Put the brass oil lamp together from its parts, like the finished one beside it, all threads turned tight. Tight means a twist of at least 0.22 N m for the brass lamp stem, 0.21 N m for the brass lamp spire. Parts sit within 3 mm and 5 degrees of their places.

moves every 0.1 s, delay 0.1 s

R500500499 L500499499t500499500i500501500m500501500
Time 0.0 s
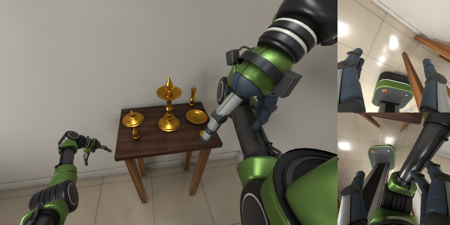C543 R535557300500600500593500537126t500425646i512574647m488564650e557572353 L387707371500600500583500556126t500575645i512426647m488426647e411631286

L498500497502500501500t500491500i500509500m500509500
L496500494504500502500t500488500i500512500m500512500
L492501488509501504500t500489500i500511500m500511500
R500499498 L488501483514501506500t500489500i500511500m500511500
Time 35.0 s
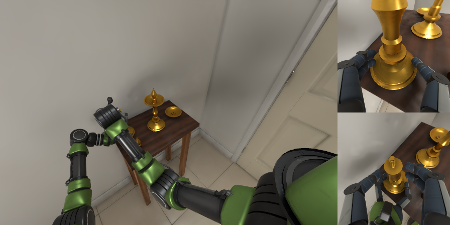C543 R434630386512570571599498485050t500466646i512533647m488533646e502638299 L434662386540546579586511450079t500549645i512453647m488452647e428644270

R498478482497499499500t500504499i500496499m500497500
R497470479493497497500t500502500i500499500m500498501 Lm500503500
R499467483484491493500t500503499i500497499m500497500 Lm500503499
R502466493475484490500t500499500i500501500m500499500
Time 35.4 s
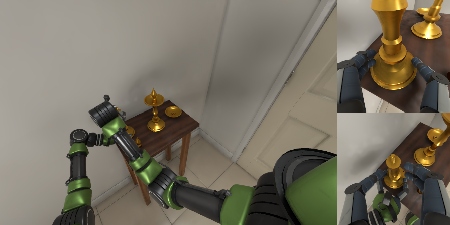C543 R433623381512573567599495488045t500468645i512531647m488531647e498634300 L434662386540546579586511450079t500549645i512453647m488452646e428644270

R504468503468477488500m500501500
R505470510465473488500m500501500 Lm500503500
R505472515465471490500
R504474518465470493500
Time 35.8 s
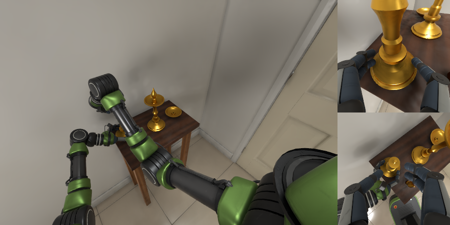C543 R434614382509591541597482517047t500468645i512531647m488531647e493616316 L434662386540546579586511450079t500549645i512453647m488452646e428644270

R503478518468471497500 Lt500498500m500503501
R503482516470472501500
R503488511475476503500
R503494507480480505500
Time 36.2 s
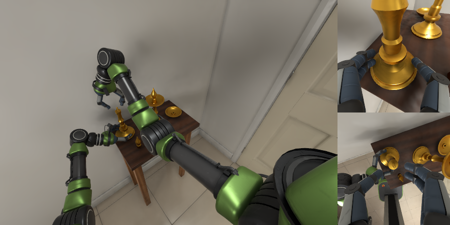C543 R434609387504599512586491550047t500467645i512531647m488531647e494594330 L434662386540546579586511450079t500549645i512453647m488452646e428644270

R502501503487487504500
R502505501
R501506500
hold
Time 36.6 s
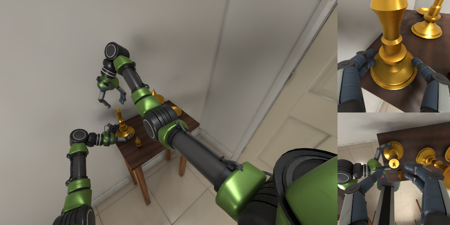C543 R435609387500600501580500560047t500467645i512531647m488531647e496588333 L434662385540546579586511450079t500549645i512453647m488452646e428644270

hold
hold
hold
R501504499
R500509499
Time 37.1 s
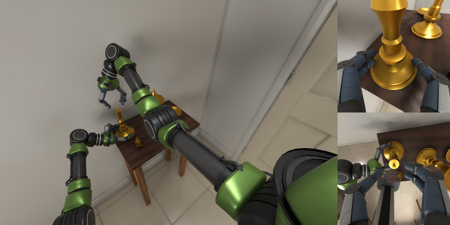C543 R435610387500600500580500560047t500467645i512531647m488531647e496588333 L434662386540546579586511450079t500549645i512453647m488452646e428644270

R500516500
R500520500
R500522500 Lm500503501
R500522499
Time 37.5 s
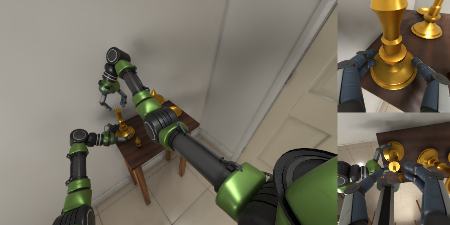C543 R434616387500600500580500560047t500467645i512531647m488531647e496591333 L434662386540546579586511450079t500549645i512453647m488452647e428644270

R501519499
R501516499t500504500i500496500m500496500
R501512499i500495500m500495500 Lm500503500
R501508500t500504500i500495500m500495500
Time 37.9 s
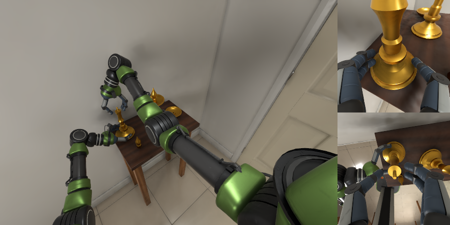C543 R434621387500600500580500560041t500470645i512529647m488529647e497594332 L434662386540546579586511450079t500549645i512453647m488452647e428644270

Rt500504500i500496500m500496500
Rt500502500i500498500
Rt500506499i500495499m500495499
Rt500506500i500495500m500495500
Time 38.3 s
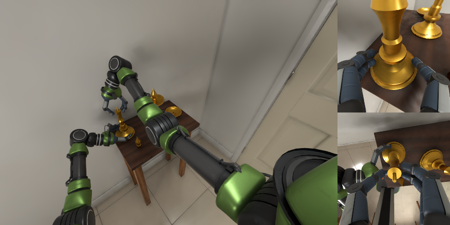C543 R434622388500600501580500560033t500474645i512525646m488524646e497595332 L434662386540546579586511450079t500549645i512453647m488452647e428644270

Rt500511500i500489500m500488500 Lm500503500
Rt500510501i500489501m500489501
Rt500500499i500500499m500499500
Rt500505497i500499498m500496497
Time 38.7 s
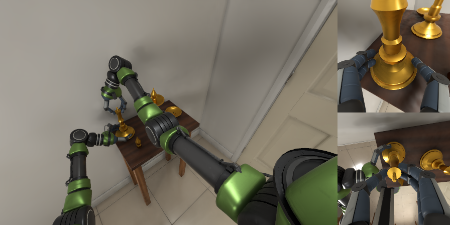C543 R434622388500600501580500560023t500479646i512518648m488520648e497595332 L434662386540546579586511450079t500549645i512453647m488452647e428644270

Rt500510494i500495496m500492495
Rt500512495i500493497
Rt500512496i500492498m500490497 Lt500498501
Rt500511497 Lm500503500
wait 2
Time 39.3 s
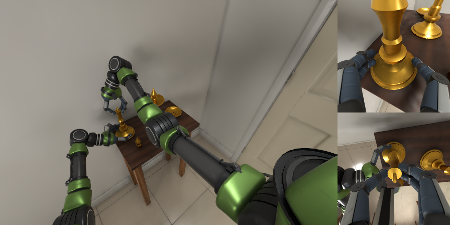C543 R434622387500600501580500560021t500480645i512518646m488519646e497595332 L434662385540546579586511450079t500549646i512453647m488453647e428644270

Lt500498500
hold
R501499499499502500500
R501499499499511500500
R501499499500525500500
R501499500500544500500
R501499500500560500500t500509497i500495498m500491497
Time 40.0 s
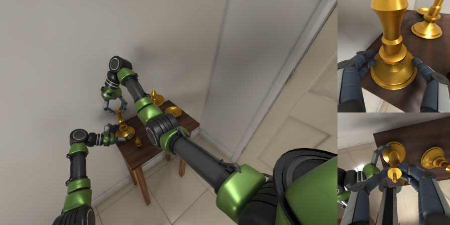C543 R434622388501600500588499548021t500480645i512518646m488519646e498599331 L434662385540546579586511450079t500549646i512453647m488453647e428644270

R501499500500571501500t500507498i500496499m500493498
R500499500501574501500
R500499499501566501500 Lt500497500
R500499499501551501500t500506498i500497499m500495498 Lm500502499
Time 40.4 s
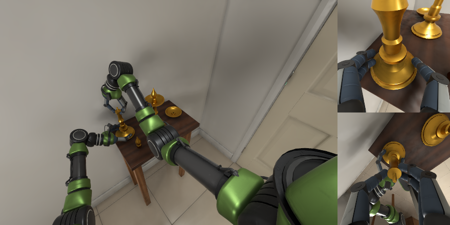C543 R435622388501600500598499478022t500480645i512518646m488520647e498610325 L434662386540546579586511450079t500549646i512453647m488453647e428644270

R500499499500521501500t500502499i500499499m500498499 Lt500498499
R500499499500490500500t500499500i500501500m500501500
R500499499500460500500t500498500i500502500m500502500 Lm500503500
R500499498500440500500t500497500i500502500m500503500 Lt500498500
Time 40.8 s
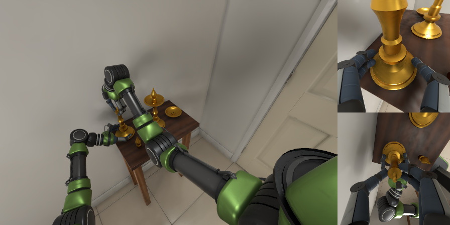C543 R434622388500600500590500457024t500479645i512520646m488521647e497611324 L434662386540546579586511450079t500548645i512453647m488452646e428644270

R500499498500429500500i500502500m500502500 Lm500503501
R500499499500425501500i500502500 Lt500498501
R500498499499432502500i500502500m500501500
R500498499499445502500t500503501i500496501m500496500
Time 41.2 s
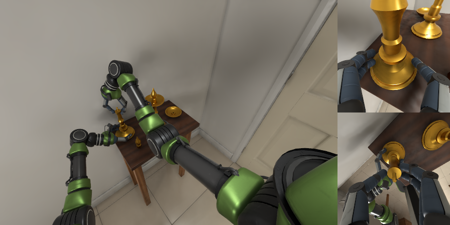C543 R434622388502600501596498528029t500476645i512522646m488523647e498600330 L434662386540546579586511450079t500549645i512453647m488452646e428644270

R501499499499475502500t500510501i500489501m500488500
R501499499500507501500t500511500i500489500
R501500499500539500500t500501499i500499499m500498499 Lm500503501
R501501499500560500500t500506496i500497497m500495497
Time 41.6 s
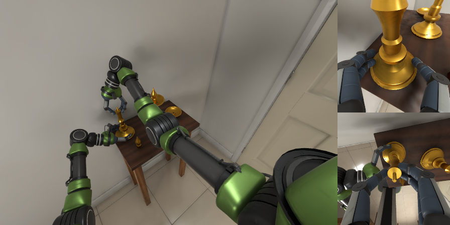C543 R434622388500600500586500552022t500480647i512517648m488520648e498598331 L434662386540546579586511450079t500549645i512453647m488452646e428644270

R500501500500572500500t500512494i500494496m500492496
R500500500500576501500m500491496
R500499499501569501500t500513495i500491497m500489496
R500499499501556501500t500510497i500493498m500492498 Lm500503500
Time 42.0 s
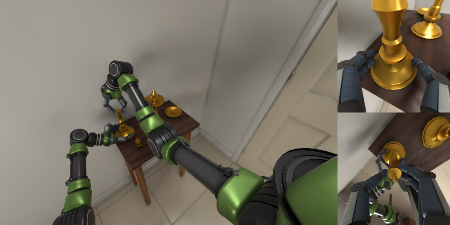C543 R435622388501600499598499482021t500480645i512518646m488519646e498610325 L434662385540546579586511450079t500549645i512453647m488452647e428644270

R500498499501526501500t500503499i500498499m500497499
R500498499501494501500t500499500i500501500m500501500
R500499499500462500500t500498500i500502500m500502500
R500499498500441500500t500497500i500503500m500503500
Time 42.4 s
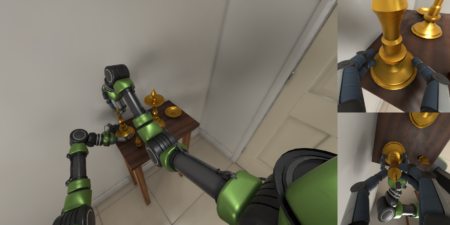C543 R434622388500600500591500458024t500479645i512519646m488521647e498611324 L434662386540546579586511450079t500549645i512453647m488452647e428644270

R500499499500429500500
R500499499500426501500t500498500m500502500
R500498500500432502500t500499500i500502500
R500498499499445502500t500503500i500496500m500495500
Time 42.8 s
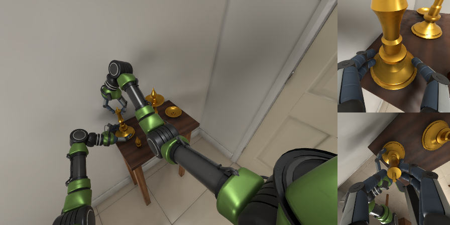C543 R434622388502600500596498528029t500476645i512521646m488523647e498601330 L434662386540546579586511450079t500549645i512453647m488452647e428644270

R500499499499475502500t500511500i500489500m500488500
R501499499500508501500 Lm500503499
R501500499500539500500t500500499i500500499m500498499
R501501500500560500500t500505496i500497497m500495496
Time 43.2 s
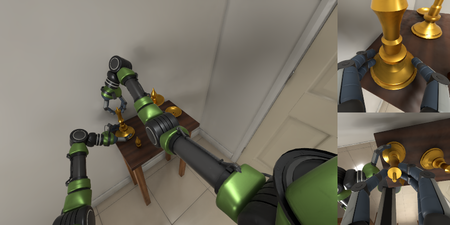C543 R434622388500600500586500552022t500479647i512517648m488519648e498598331 L434662386540546579586511450079t500549645i512453647m488452646e428644270

R500501500500572500500t500511494i500494496m500492495 Lm500503500
R500500499500576501500i500493497m500491496
R500499499501569501500t500512496i500493498m500491497
R500498499501557501500t500511497m500490497
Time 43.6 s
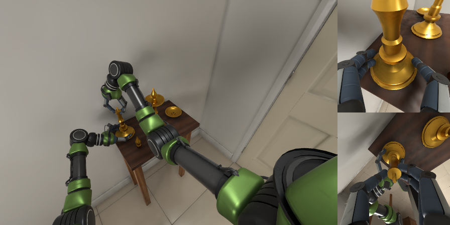C543 R435623388501600499598499482021t500480644i512517646m488519646e498610325 L434662385540546579586511450079t500549645i512453647m488452646e428644270

R500498499501538501500 Lm500503501
R499498499501521501500
hold
hold
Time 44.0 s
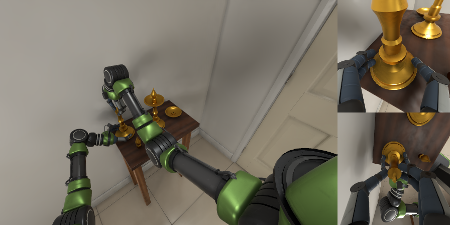C543 R435622388500600500583500444021t500480644i512517646m488520646e497612322 L434662385540546579586511450079t500549645i512453647m488452647e428644270

R500499499
hold
R500499499500498500500t500508497i500494498m500492498 Lm500504500
R500499499500486500500t500503499i500498499m500497499
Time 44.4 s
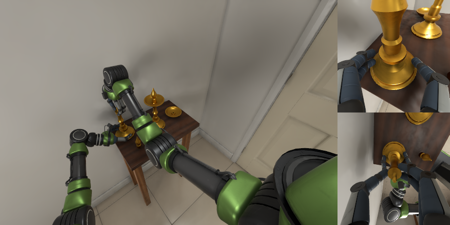C543 R434622388500600500582500443021t500480644i512518646m488520646e497613322 L434662385540546579586511450079t500549645i512453647m488452647e428644270

R500499499500472500500t500499500i500501500m500501500
R500499498500452500500t500498500i500502500m500502500
R500499498500438500500t500497500i500502500m500503500
R501499499500428500500t500498500m500502500
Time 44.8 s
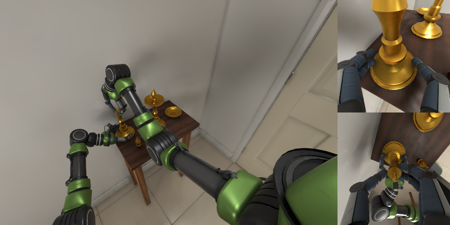C543 R434622388501600500598499479026t500478645i512520646m488522646e498610325 L434662386540546579586511450079t500549645i512453647m488452647e428644270

R501499499500425501500
R500499499500431502500t500501500
R500499499499445502500t500502501i500497500m500496500
R500498499499475502500t500510501i500490500m500488500
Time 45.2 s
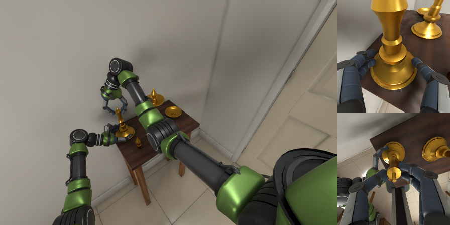C543 R434623387501600501586499550027t500478645i512520646m488522647e497598331 L434662386540546579586511450079t500549645i512453647m488452646e428644270

R501499499500508501500t500508500i500493500m500492500
R501499500500539500500t500503499i500498499m500498499
R501500500500560500500t500507496i500495497m500495497
R500500500500572500500t500512494i500492496m500492496
